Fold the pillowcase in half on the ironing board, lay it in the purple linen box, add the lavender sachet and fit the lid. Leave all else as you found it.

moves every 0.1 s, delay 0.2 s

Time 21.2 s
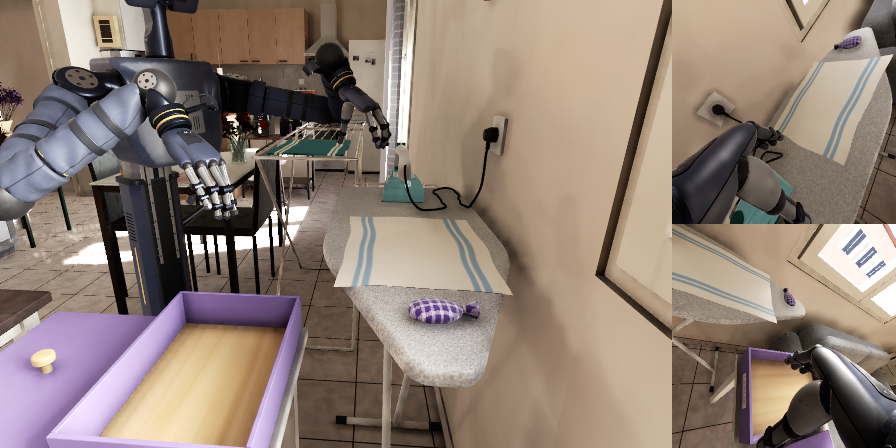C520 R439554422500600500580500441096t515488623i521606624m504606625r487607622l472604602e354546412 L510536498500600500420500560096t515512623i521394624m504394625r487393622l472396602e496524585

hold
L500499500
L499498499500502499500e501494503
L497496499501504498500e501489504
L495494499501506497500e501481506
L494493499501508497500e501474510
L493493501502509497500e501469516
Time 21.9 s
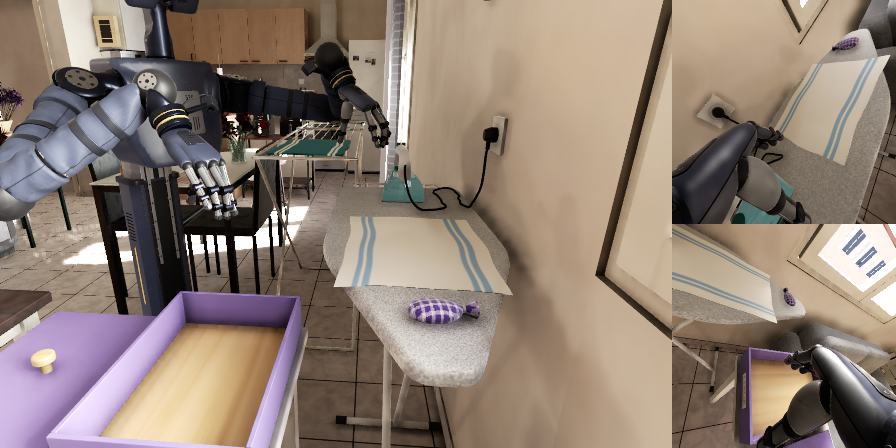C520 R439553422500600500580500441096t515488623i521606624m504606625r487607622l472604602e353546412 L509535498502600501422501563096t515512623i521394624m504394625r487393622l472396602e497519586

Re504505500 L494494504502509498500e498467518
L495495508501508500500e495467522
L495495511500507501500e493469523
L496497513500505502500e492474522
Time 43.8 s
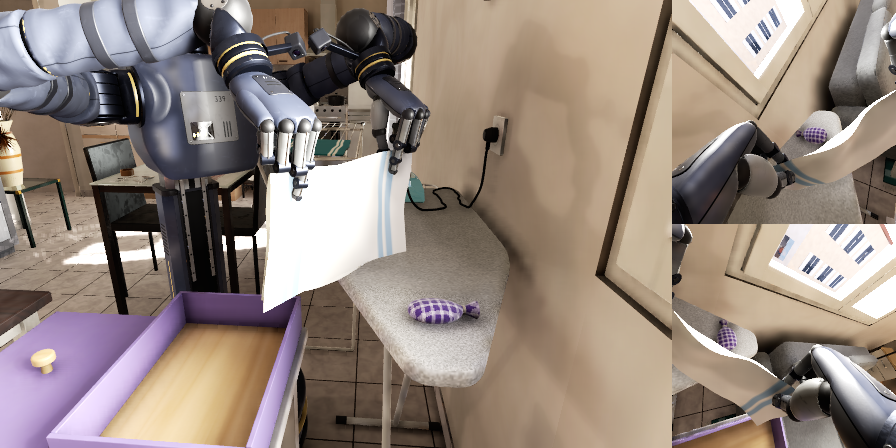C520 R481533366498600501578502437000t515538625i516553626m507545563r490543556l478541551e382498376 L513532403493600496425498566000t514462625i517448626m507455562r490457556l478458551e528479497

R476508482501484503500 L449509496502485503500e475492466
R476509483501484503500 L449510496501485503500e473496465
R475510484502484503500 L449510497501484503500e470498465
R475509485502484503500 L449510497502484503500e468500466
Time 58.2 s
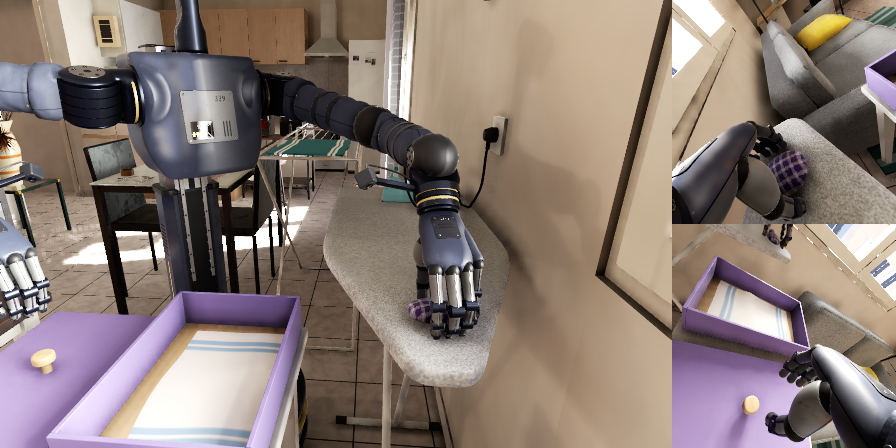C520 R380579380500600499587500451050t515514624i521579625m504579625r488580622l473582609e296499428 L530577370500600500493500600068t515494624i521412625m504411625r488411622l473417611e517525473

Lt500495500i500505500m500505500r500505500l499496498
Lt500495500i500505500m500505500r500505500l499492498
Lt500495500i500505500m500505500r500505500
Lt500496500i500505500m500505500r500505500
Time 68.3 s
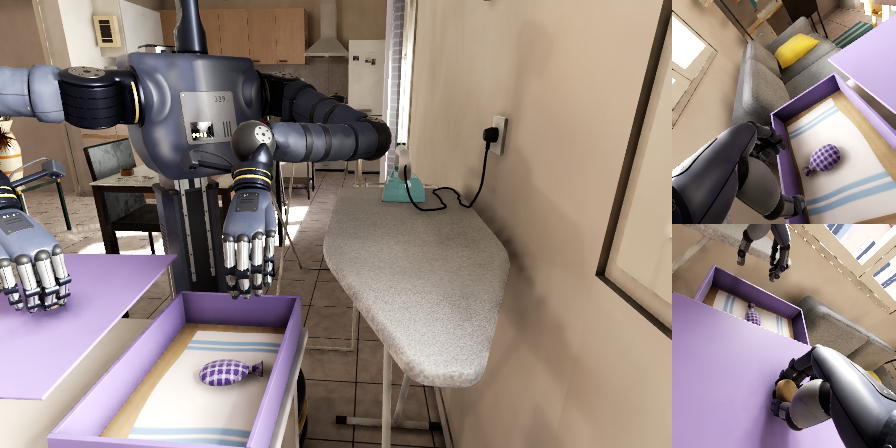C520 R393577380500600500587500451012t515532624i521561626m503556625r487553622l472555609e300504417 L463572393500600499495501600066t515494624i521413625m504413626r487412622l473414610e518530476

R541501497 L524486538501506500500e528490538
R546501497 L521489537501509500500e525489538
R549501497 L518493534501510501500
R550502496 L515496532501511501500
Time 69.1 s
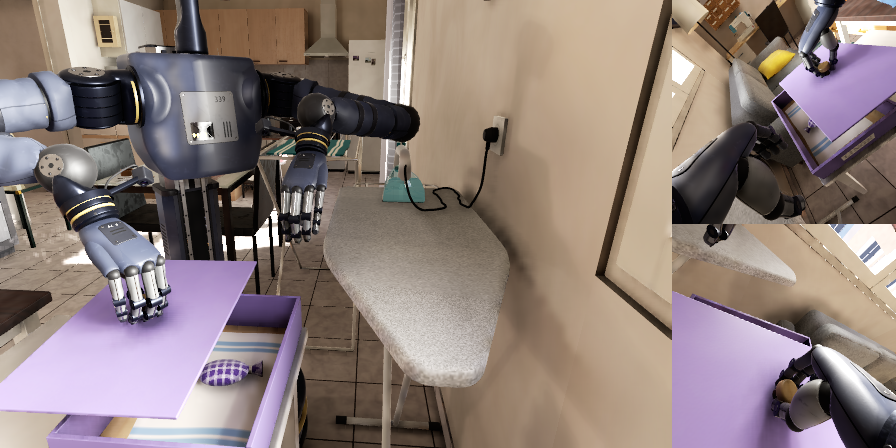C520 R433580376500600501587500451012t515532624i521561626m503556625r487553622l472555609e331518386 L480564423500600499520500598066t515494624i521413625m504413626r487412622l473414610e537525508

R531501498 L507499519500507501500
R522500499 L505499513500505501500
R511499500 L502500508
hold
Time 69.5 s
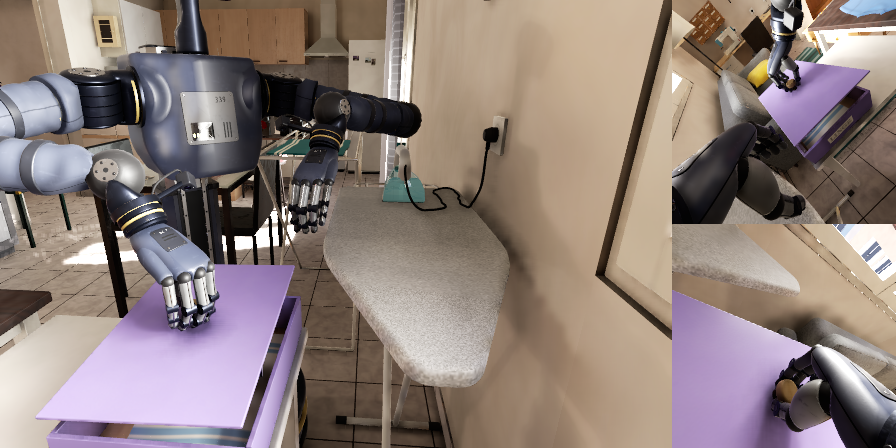C520 R447581375500600500587500451012t515532624i521561626m503556625r487553622l472555609e345521380 L483563432500600500531500595066t515494624i521413625m504413626r487412622l473414610e539524518

hold
hold
hold
hold
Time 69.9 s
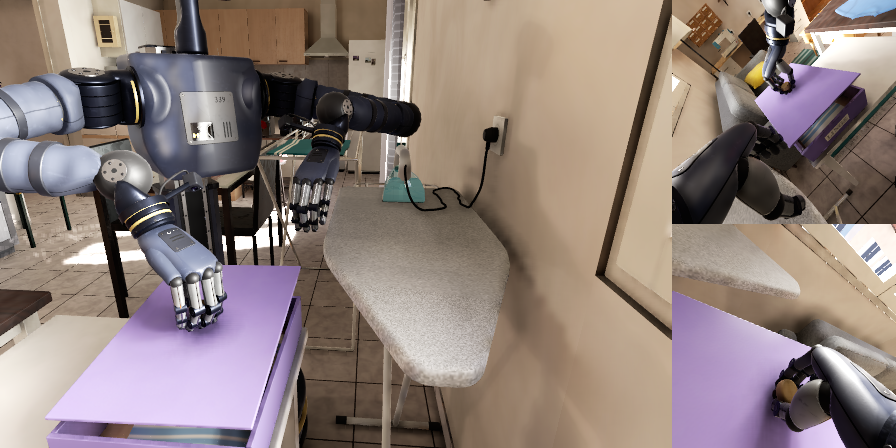C520 R448581375500600500587500451012t515532624i521561626m503556625r487553622l472555609e346521380 L483564432500600500531500595066t515494624i521413625m504413626r487412622l473414610e540524519

R500499500
R499499500 L499499500
hold
hold
hold
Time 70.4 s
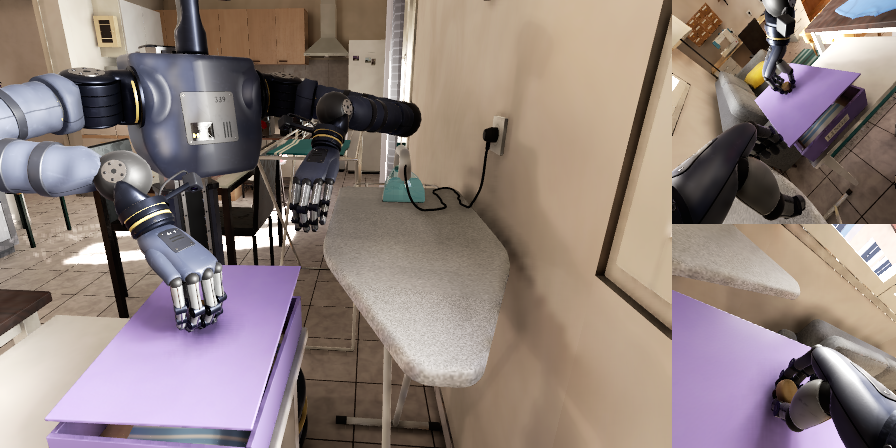C520 R447581375500600500587500451012t515532624i521561626m503556625r487553622l472555609e346521380 L483563432500600500531500595066t515494624i521413625m504413626r487412622l473414610e539524519

R499507502496500501500
R499514503493501502500
R499516503494501502500
R499513501496500501500
R499513501498500501500
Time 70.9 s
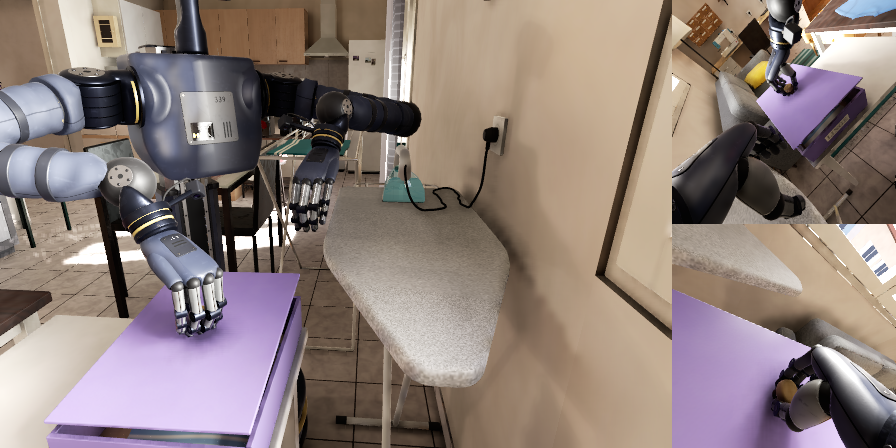C520 R447586375499600494587498450012t515532624i521561626m503556625r487553622l472555609e347524380 L483563432500600500531500595066t515494624i521413625m504413626r487412622l473414610e539524518

R500511501
R500506501
R500501500t500508498i500493498m501496498
hold
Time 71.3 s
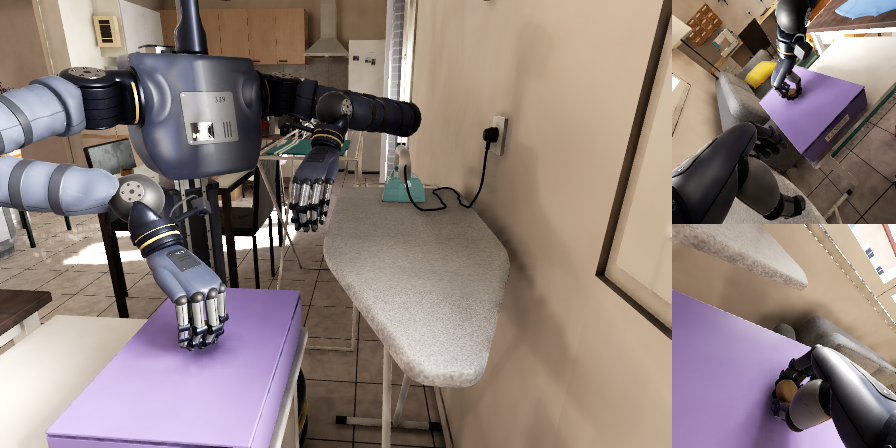C520 R447591375497600492587498450012t515532624i521561626m503556625r487553622l472555609e348526380 L483563432500600500531500595066t515494624i521413625m504413626r487412622l473414610e539524518

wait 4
R499500500
R499501500
hold
R499502500
hold
hold
hold
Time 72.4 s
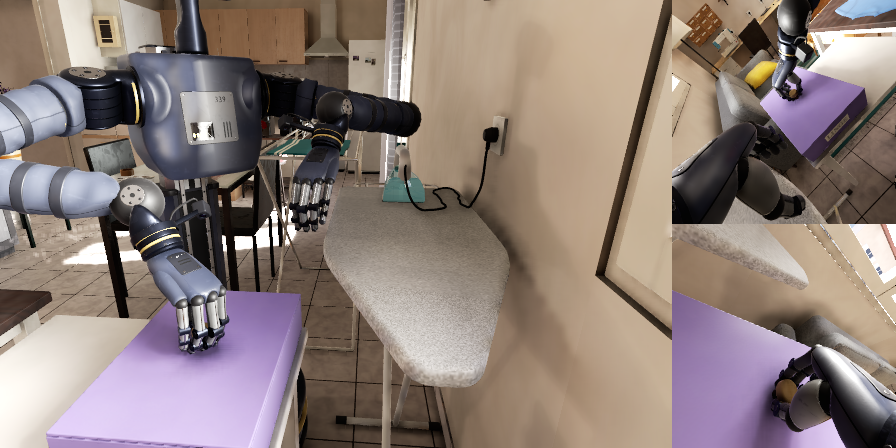C520 R447591375498600491587497450011t515532624i521560625m504555625r487553622l472555609e348526381 L483563432500600500531500595066t515494624i521413625m504413626r487412622l473414610e539524519

R500499500500500500500
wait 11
R500500500t500507498i499495498m500498499
R500501500t500503500i500498500m500499500
R499502501t500499500i500501500m500501500r500501500l500501500
Rt500498500i500502500m500502500r500502500l500502500
Rt500497500i500504500m500503500r500504500l500504500
Rt500495500i500505500m500504500r500505500l500505500
Rt500486500i500513500m500513500r500513500l500515500
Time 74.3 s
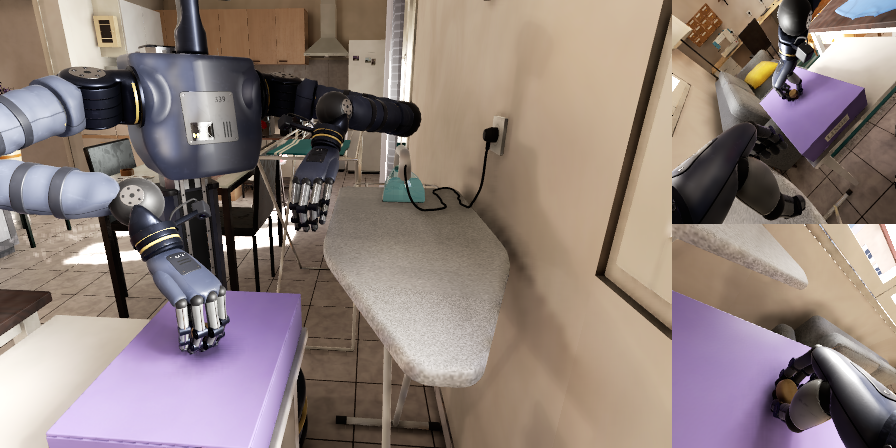C520 R447592375498600491587497450014t515530624i521561625m504558625r487555622l472557609e348527381 L483563432500600500531500595066t515494624i521413625m504413626r487412622l473414610e539524518

Rt501477500i500521500m500519500r500524500l500522500
Rt501476500i499521499m500517500
Rt501481500i500509500m500511500r500513499l501511499
Rt501488499i500499500 L500500500
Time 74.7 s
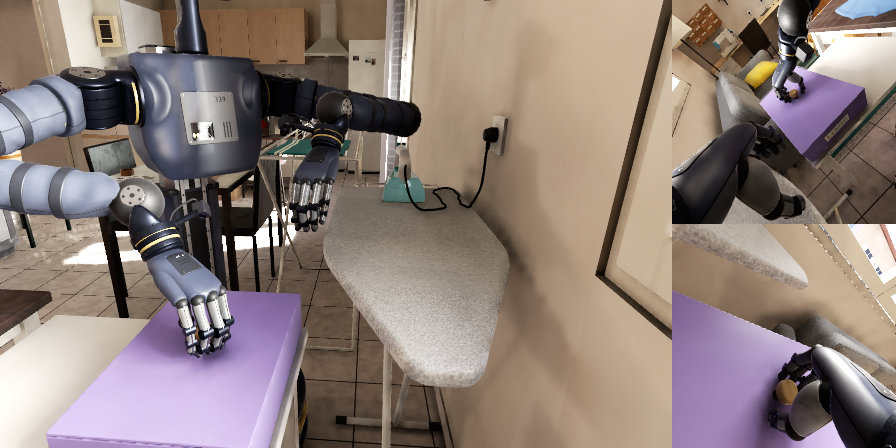C520 R447591375498600491587497450052t515512624i521582625m504576625r487577622l472579610e348527381 L483563432500600500531500595066t515494624i521413625m504413626r487412622l473414610e539524519

Rl500502500
Rt501498500i500497500
Rt501501501
Rt500506501
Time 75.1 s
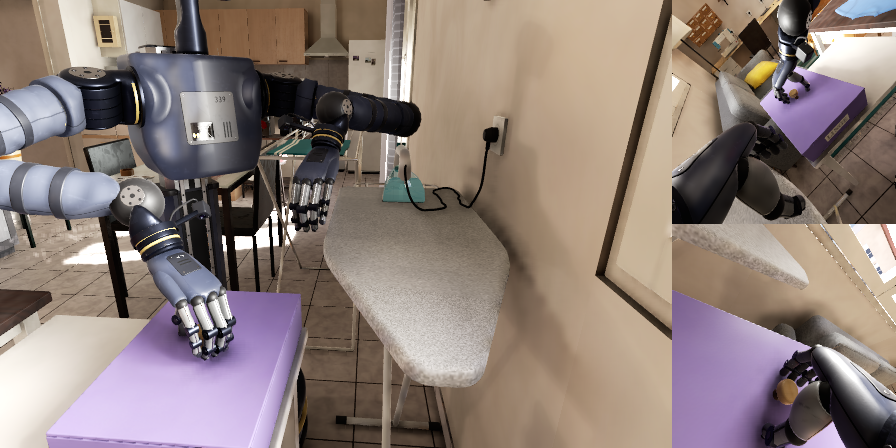C520 R447592375498600491587498450064t515502623i521581625m504581625r487581621l472583609e348527381 L483563432500600500531500595066t515494624i521413625m504413626r487412622l473414610e539524519

R500502500t500503501i500499500m500499500
Rt500508501i500496500m500498500
Rt500513501i500494500m500497500
Rt500515500i500494500
Ri500497500
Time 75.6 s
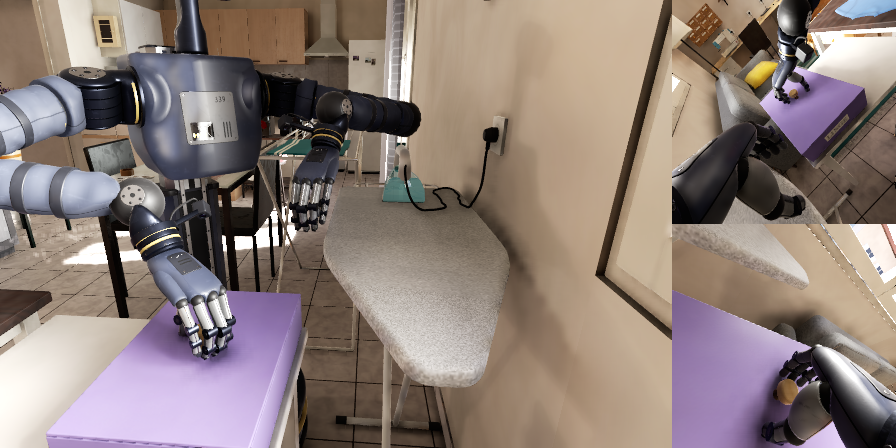C520 R447592375497600491587498450060t515504624i521578625m504579625r487581621l472583609e348526381 L483563432500600500531500595066t515494624i521413625m504413626r487412622l473414610e539524519

Rt501512499
Rt501502500i500506500m500503500
R500502499
Rm500502500
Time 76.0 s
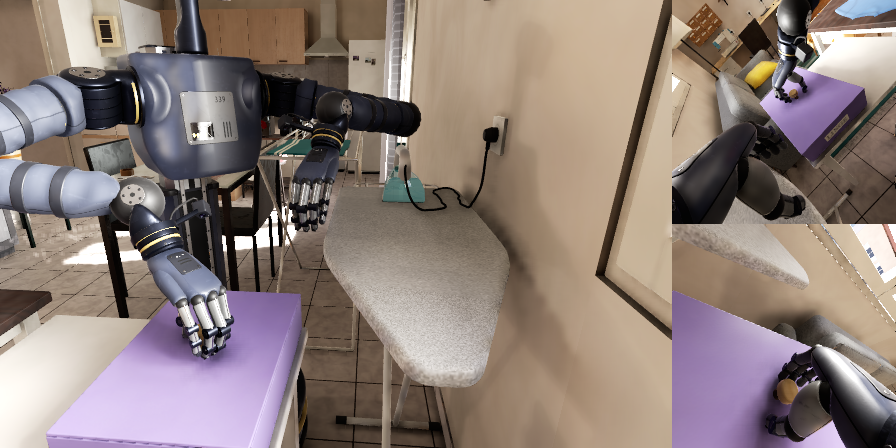C520 R447591375497600491587498450047t514515624i521574625m504578625r487581621l472583609e348526380 L483563432500600500531500595066t515494624i521413625m504413626r487412622l473414610e539524519

Rt501499500
hold
R499501500
hold
R500499500
R500490500
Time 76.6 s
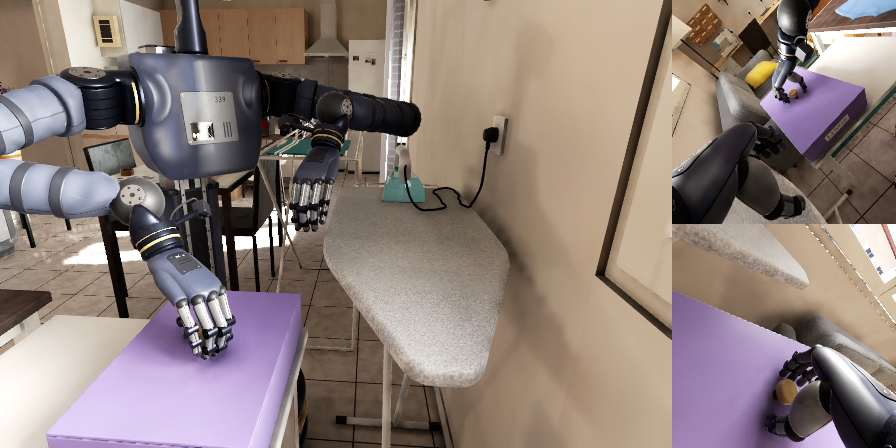C520 R447591375498600491587498450051t515514624i521580625m504580625r487581621l472583609e348526381 L483563432500600500531500595066t515494624i521413625m504413626r487412622l473414610e540524519

R499478500
R495467500
R491461501
R485464501
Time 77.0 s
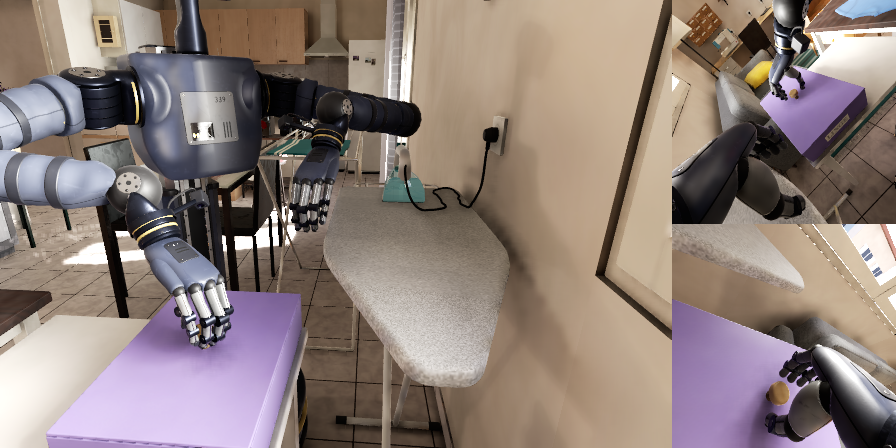C520 R446583375498600491587497450052t515514624i521580625m504580625r487581621l472583609e346523381 L483563432500600500531500595066t515494624i521413625m504413626r487412622l473414610e539524519

R481470501
R482477501
R487483501
R493491501
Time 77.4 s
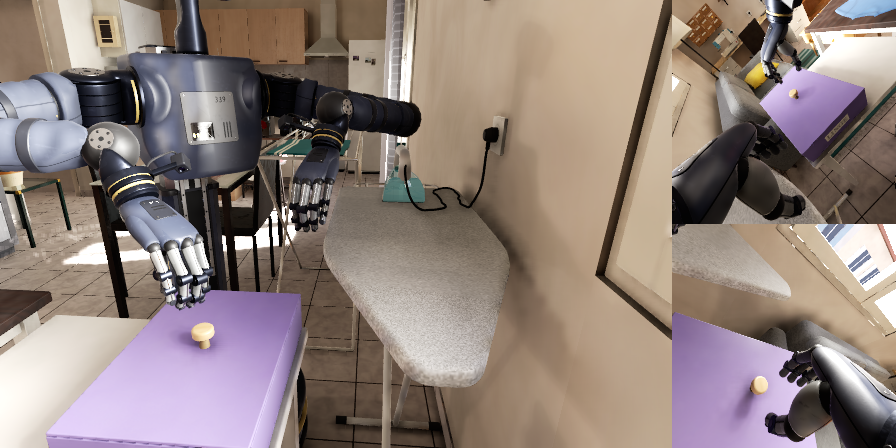C520 R439570376498600491587497450052t515514624i521580625m504580625r487581621l472583609e338517383 L483563432500600500531500595066t515494624i521413625m504413626r487412622l473414610e539524519

hold
hold
hold
hold
hold
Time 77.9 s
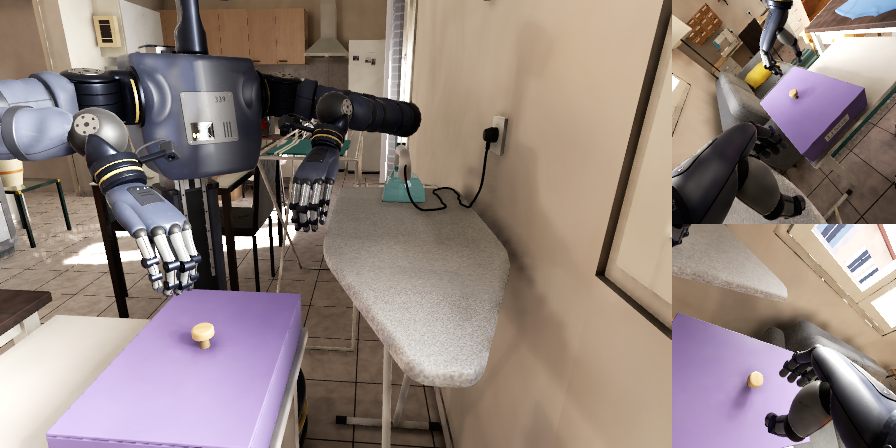C520 R437567376498600491587497450052t515514624i521580625m504580625r487581621l472583609e336516384 L483563432500600500531500595066t515494624i521413625m504413626r487412622l473414610e539524519

R500500499
hold
R500500500
hold
hold
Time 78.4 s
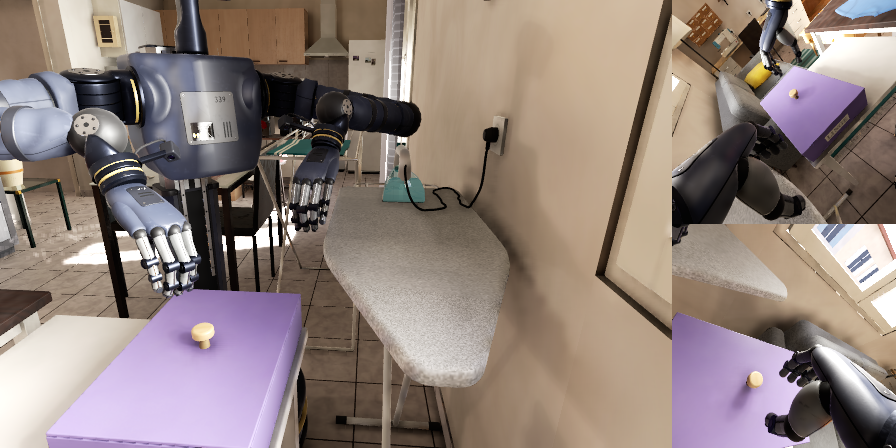C520 R437567376498600491587497450052t515514624i521580625m504580625r487581621l472583609e336516384 L483563432500600500531500595066t515494624i521413625m504413626r487412622l473414610e539524519

hold
hold
hold
hold
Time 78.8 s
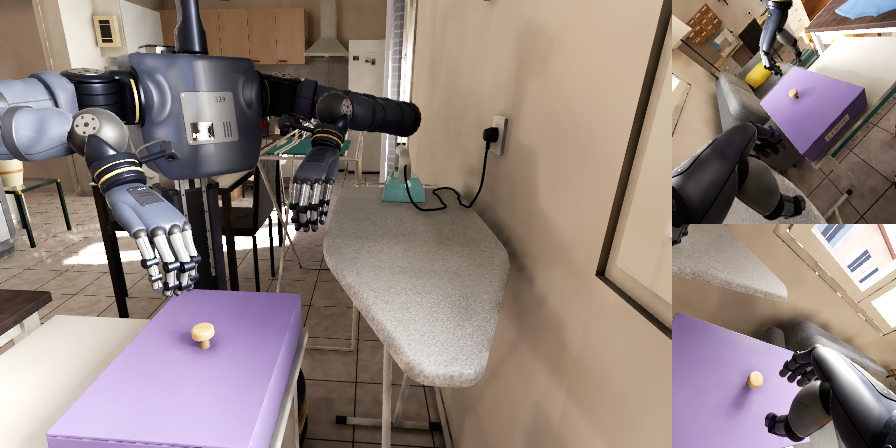C520 R437567376498600491587497450052t515514624i521580625m504580625r487581621l472583609e336516384 L483563432500600500531500595066t515494624i521413625m504413626r487412622l473414610e539524519

hold
hold
hold
hold
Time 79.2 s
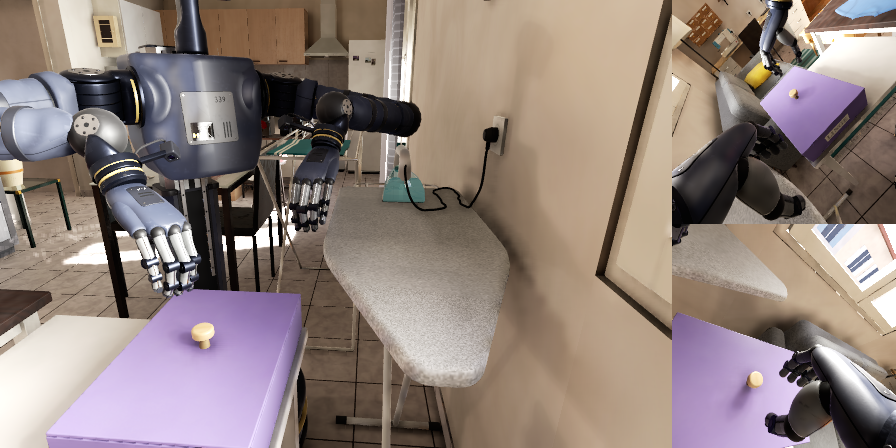C520 R437567376498600491587497450052t515514624i521580625m504580625r487581621l472583609e336516384 L483563432500600500531500595066t515494624i521413625m504413626r487412622l473414610e539524519

done
